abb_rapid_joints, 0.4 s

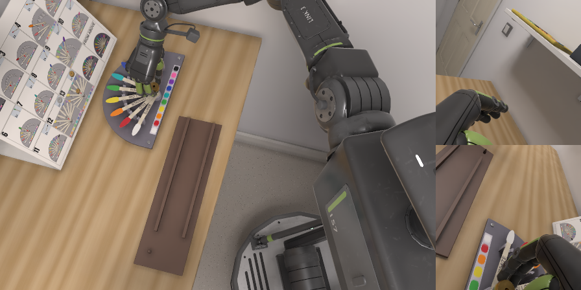R joints 19 83 -39 74 128 -59 -82, 385 -522 64, -2 0 -100, 62 79 -1, 19, tips 15 29 124, 24 63 125, 6 64 125, -10 40 58, -21 40 53. L joints 62 41 -43 139 22 -98 136, 491 129 412, 70 -62 -35, -65 -76 3, 96, tips 15 12 123, 21 -106 124, 4 -106 125, -13 -107 122, -28 -104 102. Torso joints 473. Base. Camera 309 59 1035, -6 -37 -93, -98 18 -1
T_ROB_R: MoveAbsJ [19.0,82.9,-39.1,73.8,127.9,-58.6,-82.0], vmax, fine, tool0;
T_ROB_R: g_MoveTo 18.8;
T_ROB_R: Set_thumb [15.0,29.4,124.0];
T_ROB_R: Set_index [23.6,63.0,125.4];
T_ROB_R: Set_middle [6.1,63.6,125.4];
T_ROB_R: Set_ring [-9.6,40.3,58.2];
T_ROB_R: Set_little [-21.3,40.4,52.7];
T_ROB_L: MoveAbsJ [61.6,41.4,-42.8,139.3,21.6,-98.4,136.5], vmax, fine, tool0;
T_ROB_L: g_MoveTo 96.0;
T_ROB_L: Set_thumb [15.0,12.0,123.1];
T_ROB_L: Set_index [21.1,-105.6,124.2];
T_ROB_L: Set_middle [4.0,-106.2,125.3];
T_ROB_L: Set_ring [-12.6,-106.9,121.5];
T_ROB_L: Set_little [-28.2,-104.4,102.2];
Set_torso [473.1];
Set_base [0.0,0.0,0.0];

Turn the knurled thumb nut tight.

T_ROB_R: MoveAbsJ [5.7,96.1,-42.0,92.5,126.2,-21.6,-43.1], vmax, fine, tool0;
T_ROB_R: g_MoveTo 4.1;
T_ROB_R: Set_thumb [16.0,38.4,122.0];
T_ROB_R: Set_index [22.6,58.0,124.4];
T_ROB_R: Set_middle [6.1,57.5,123.4];
T_ROB_R: Set_ring [-10.6,41.8,56.2];
T_ROB_R: Set_little [-21.3,41.2,51.2];
T_ROB_L: MoveAbsJ [61.6,41.3,-42.8,139.2,21.6,-98.3,136.4], vmax, fine, tool0;
Set_base [0.0,0.1,0.0];
